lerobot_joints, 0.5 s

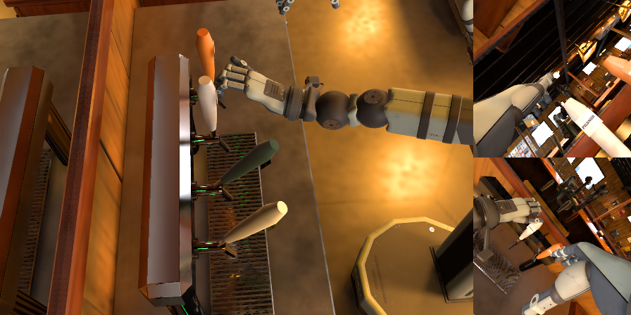R joints 153 -1 -2 28 -42 -87 42, 543 -151 1520, 0 0 -100, 100 0 0, 81, tips 13 -10 103, 18 89 104, 3 90 105, -11 90 102. L joints 148 -12 21 73 8 21 0, 708 -34 1425, 81 -23 -54, -52 15 -84, 0, tips 54 -81 67, 19 -67 88, 4 -70 94, -11 -65 88. Torso joints 836. Camera 693 546 2136, 1 -52 -85, -100 6 -5
{"right_j1.pos": 152.8, "right_j2.pos": -0.7, "right_j3.pos": -1.9, "right_j4.pos": 28.0, "right_j5.pos": -42.2, "right_j6.pos": -87.1, "right_j7.pos": 42.0, "right_grip.pos": 100, "right_thumb_x.pos": 12.5, "right_thumb_y.pos": -10.3, "right_thumb_z.pos": 103.3, "right_index_x.pos": 17.8, "right_index_y.pos": 89.0, "right_index_z.pos": 104.3, "right_middle_x.pos": 3.3, "right_middle_y.pos": 89.6, "right_middle_z.pos": 105.3, "right_ring_x.pos": -10.6, "right_ring_y.pos": 89.9, "right_ring_z.pos": 102.2, "left_j1.pos": 147.8, "left_j2.pos": -11.5, "left_j3.pos": 20.9, "left_j4.pos": 72.7, "left_j5.pos": 8.0, "left_j6.pos": 21.4, "left_j7.pos": 0.4, "left_grip.pos": 0, "left_thumb_x.pos": 53.6, "left_thumb_y.pos": -80.8, "left_thumb_z.pos": 66.8, "left_index_x.pos": 19.4, "left_index_y.pos": -67.2, "left_index_z.pos": 88.1, "left_middle_x.pos": 3.9, "left_middle_y.pos": -70.4, "left_middle_z.pos": 93.6, "left_ring_x.pos": -10.8, "left_ring_y.pos": -65.2, "left_ring_z.pos": 88.4, "t1.pos": 836.5}

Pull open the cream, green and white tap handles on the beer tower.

{"right_j1.pos": 153.1, "right_j2.pos": -0.7, "right_j3.pos": -1.8, "right_j4.pos": 28.1, "right_j5.pos": -42.3, "right_j6.pos": -87.2, "right_j7.pos": 42.1, "right_grip.pos": 100, "right_thumb_x.pos": 12.5, "right_thumb_y.pos": -10.3, "right_thumb_z.pos": 103.3, "right_index_x.pos": 17.8, "right_index_y.pos": 89.0, "right_index_z.pos": 104.3, "right_middle_x.pos": 3.3, "right_middle_y.pos": 89.6, "right_middle_z.pos": 105.3, "right_ring_x.pos": -10.6, "right_ring_y.pos": 89.9, "right_ring_z.pos": 102.2, "left_j1.pos": 127.9, "left_j2.pos": -18.0, "left_j3.pos": 21.7, "left_j4.pos": 38.4, "left_j5.pos": 10.6, "left_j6.pos": 8.6, "left_j7.pos": -5.8, "left_grip.pos": 0, "left_thumb_x.pos": 53.9, "left_thumb_y.pos": -80.9, "left_thumb_z.pos": 66.3, "left_index_x.pos": 19.4, "left_index_y.pos": -67.7, "left_index_z.pos": 88.1, "left_middle_x.pos": 3.9, "left_middle_y.pos": -70.3, "left_middle_z.pos": 93.6, "left_ring_x.pos": -11.0, "left_ring_y.pos": -65.3, "left_ring_z.pos": 88.2, "t1.pos": 836.0}
